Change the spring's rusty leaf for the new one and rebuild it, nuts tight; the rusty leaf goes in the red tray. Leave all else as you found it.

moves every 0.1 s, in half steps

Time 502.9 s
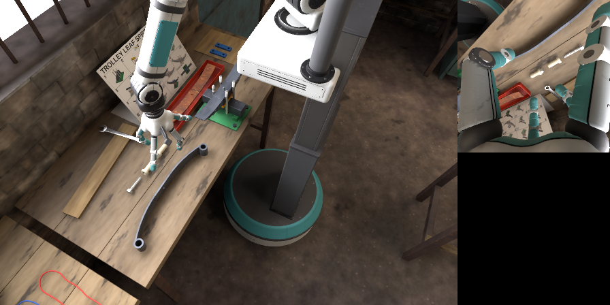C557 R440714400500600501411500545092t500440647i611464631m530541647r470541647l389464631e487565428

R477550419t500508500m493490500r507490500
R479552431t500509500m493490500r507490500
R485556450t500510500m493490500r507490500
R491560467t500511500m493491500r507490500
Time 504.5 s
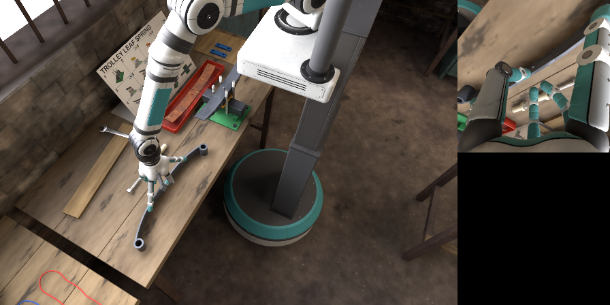C557 R434747382500600500411500545030t500476645i610464632m513518645r487518645l389464631e479598415

R503500501i503499497
R503512501i503499497
R503528501
R503538501
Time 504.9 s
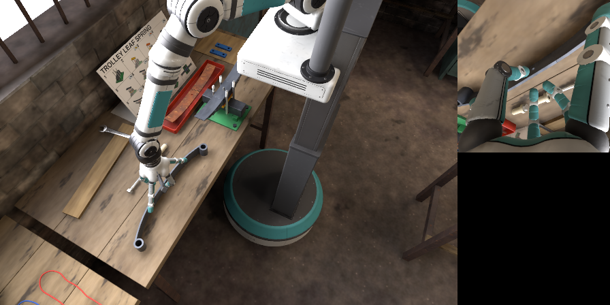C557 R434750382500600500411500545036t500474646i611464631m515521646r485521646l389464631e478601414

R503542501
R503536501
R503524501
R502510499
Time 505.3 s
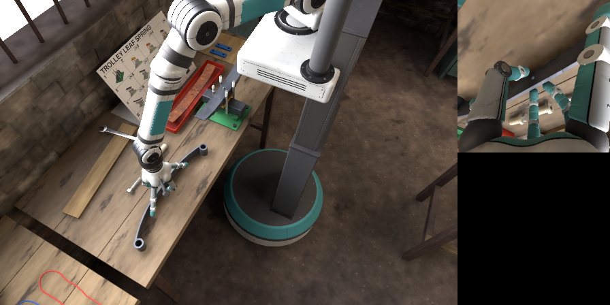C557 R434758382500600500411500545036t500474646i611464631m515521646r485521647l389464631e477608414

hold
hold
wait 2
Rt500501500i501499498m499499500r501499500
Rt500504500m497496500r503496500
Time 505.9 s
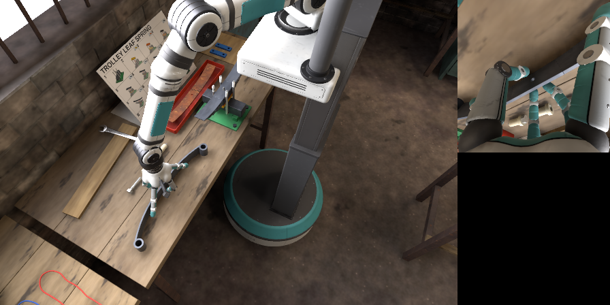C557 R434759382500600500411500545035t500474646i611464631m515520646r485520647l389464631e477609414

hold
Rt500504500m497496500r503496500
Rt500504500m497496500r503496500
Rt500504500i504499496m497496500r503496500
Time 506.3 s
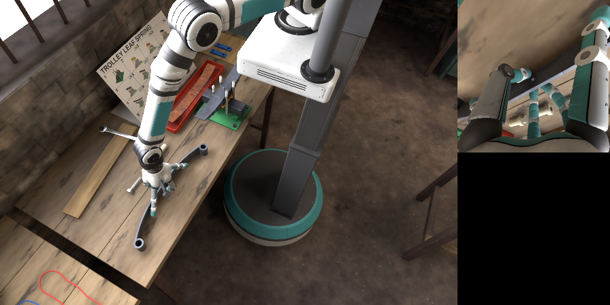C557 R434759382500600500411500545023t500480646i609464633m511516647r489516647l389464631e477609414

Rt500504500m497496500r503496500
Rt500504500m497496500r503495500
Rt500504500m497496500r503495500
Rt500505500m497496500r503495500
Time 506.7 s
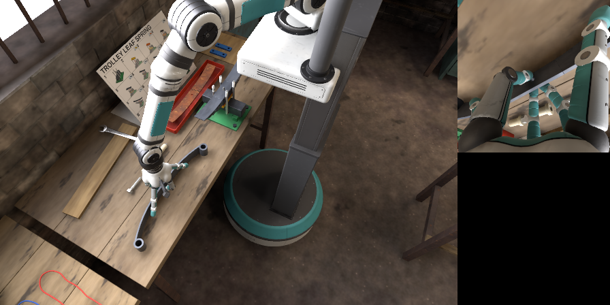C557 R434759382500600500411500545013t500484646i609465633m508511647r492511647l389464631e477609414

Rt500505500m497496499r504495499
Rt500505500m497495499r504495499
Rt500505500m496496500r505494502
Rt500499500m496496500
